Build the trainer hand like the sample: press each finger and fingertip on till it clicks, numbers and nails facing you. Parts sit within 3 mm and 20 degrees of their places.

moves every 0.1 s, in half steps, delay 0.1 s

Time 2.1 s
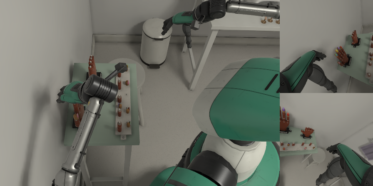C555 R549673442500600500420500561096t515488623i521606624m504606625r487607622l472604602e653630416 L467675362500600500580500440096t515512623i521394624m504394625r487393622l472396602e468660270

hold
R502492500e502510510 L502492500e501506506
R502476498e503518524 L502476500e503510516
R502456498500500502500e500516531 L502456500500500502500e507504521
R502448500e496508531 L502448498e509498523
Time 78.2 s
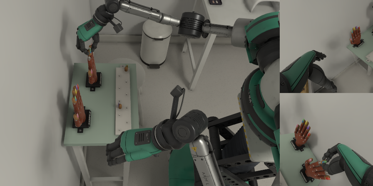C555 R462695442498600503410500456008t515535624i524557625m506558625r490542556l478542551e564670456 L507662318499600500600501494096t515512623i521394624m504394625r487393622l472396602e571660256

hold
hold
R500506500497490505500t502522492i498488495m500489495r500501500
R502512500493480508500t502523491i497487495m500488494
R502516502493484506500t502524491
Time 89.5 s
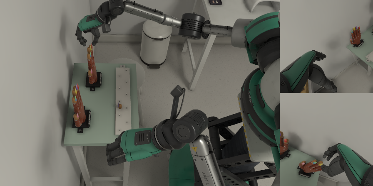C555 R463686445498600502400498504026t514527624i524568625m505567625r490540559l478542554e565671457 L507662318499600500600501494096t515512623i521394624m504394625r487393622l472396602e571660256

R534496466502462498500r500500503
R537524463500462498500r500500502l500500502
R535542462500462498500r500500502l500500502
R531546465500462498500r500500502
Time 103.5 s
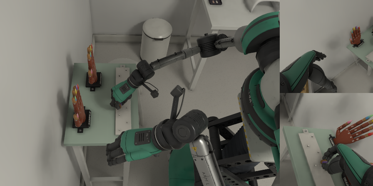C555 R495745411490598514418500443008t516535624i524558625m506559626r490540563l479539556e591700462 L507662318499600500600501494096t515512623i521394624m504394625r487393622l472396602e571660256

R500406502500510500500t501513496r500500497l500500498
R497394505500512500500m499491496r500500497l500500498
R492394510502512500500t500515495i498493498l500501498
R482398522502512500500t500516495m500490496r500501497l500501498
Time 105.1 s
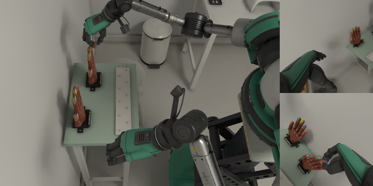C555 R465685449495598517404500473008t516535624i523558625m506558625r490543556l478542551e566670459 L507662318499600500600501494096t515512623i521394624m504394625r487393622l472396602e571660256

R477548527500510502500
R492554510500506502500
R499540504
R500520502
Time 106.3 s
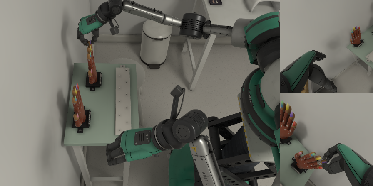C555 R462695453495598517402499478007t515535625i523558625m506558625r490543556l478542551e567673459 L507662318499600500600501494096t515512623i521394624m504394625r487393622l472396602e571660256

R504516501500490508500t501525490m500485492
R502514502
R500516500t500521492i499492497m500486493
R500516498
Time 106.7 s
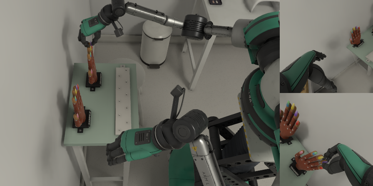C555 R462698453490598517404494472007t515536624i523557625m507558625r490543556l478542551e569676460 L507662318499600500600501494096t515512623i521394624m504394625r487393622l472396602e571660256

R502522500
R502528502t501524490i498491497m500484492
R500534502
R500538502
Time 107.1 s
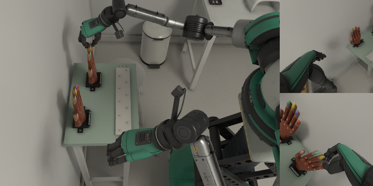C555 R462699453488598517404493472006t514536624i524556625m505558625r490543556l478542551e570677460 L508662318499600500600501494096t515512623i521394624m504394625r487393622l472396602e571660256

R501540504t504525489i498490496m501487494
R501538504
hold
hold
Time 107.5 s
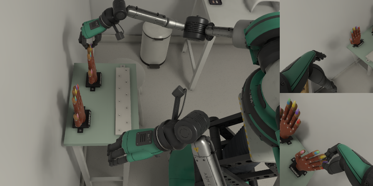C555 R462700453487598516404492473006t515536624i524557625m506558625r490543556l478542551e570678460 L508662318499600500600501494096t515512623i521394624m504394625r487393622l472396602e571660256

R500538502
hold
R500534502t502519493i498492497m499490496
R500518502t500507498i499497499m500496499
R500500500t500499500i500501500m501500500
R500496500t500498500i500501500m501501500
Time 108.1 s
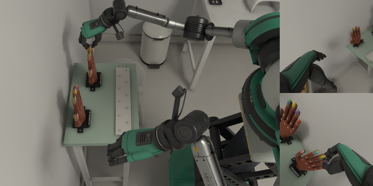C555 R462700453489598517404494472009t516535624i524558625m506559626r490543556l478542551e570677460 L507662318499600500600501494096t515512623i521394624m504394625r487393622l472396602e571660256

R500494500t500498500i500502500m500502500
R502476500498500498500t500498500i500503500m500502500e495484505
R502452500498504498500t500495500i500506500m500506500r500499501l500499501
R505422503495508497500t500492500i500510500m500509499r500499502l500500503
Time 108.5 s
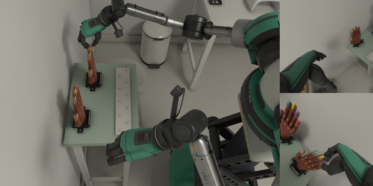C555 R462695453490598516404495473015t516532624i524562625m506562626r490543556l478542551e569674461 L507662318499600500600501494096t515512623i521394624m504394625r487393622l472396602e571660256

R512408508493512495500i500507500m500507499r500498506l500499504
R540426524491516496500i500504501r500499504l501498506
R568462539491516496500m500501500
R584506550489516494500r500500502l500500502
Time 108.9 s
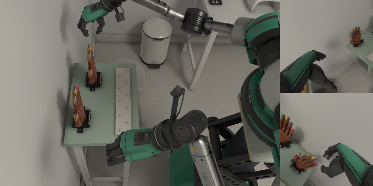C555 R469681457494599511402496483029t515526624i524569626m506569625r490541561l478540557e570671465 L507662318499600500600501494096t515512623i521394624m504394625r487393622l472396602e571660256

R587530551489516494500l500500502
R577542545491514494500r500500502
R562540534492510493500r500500502
R541534522495508495500r500500502l501499501
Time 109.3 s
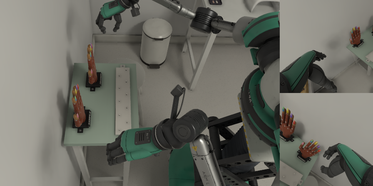C555 R485688466498600505400498493029t515525624i524569626m506569625r490541564l478540559e584677475 L507662318499600500600501494096t515512623i521394624m504394625r487393622l472396602e571660256

R526526515497506497500r500500502
R512514508
R505506503
hold
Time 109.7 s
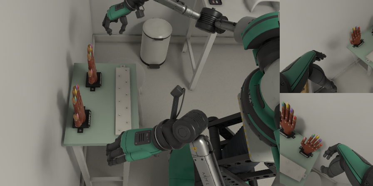C555 R488691468499600504400500496029t515525624i524569626m506569625r490541566l479539560e588679477 L507662318499600500600501494096t515512623i521394624m504394625r487393622l472396602e571660256

hold
hold
hold
hold
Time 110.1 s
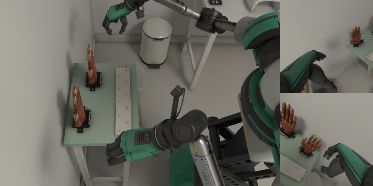C555 R488691467500600504400500495029t515525624i524569626m506569625r490541566l479539560e588679477 L507662318499600500600501494096t515512623i521394624m504394625r487393622l472396602e571660256

hold
hold
hold
hold
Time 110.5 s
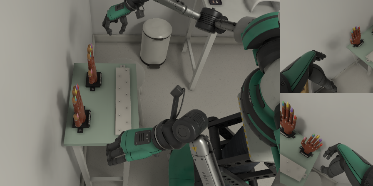C555 R488691467500600504400500495029t515525624i524569626m506569625r490541566l479539560e588679477 L507662318499600500600501494096t515512623i521394624m504394625r487393622l472396602e571660256

hold
hold
hold
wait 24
R500500500
done
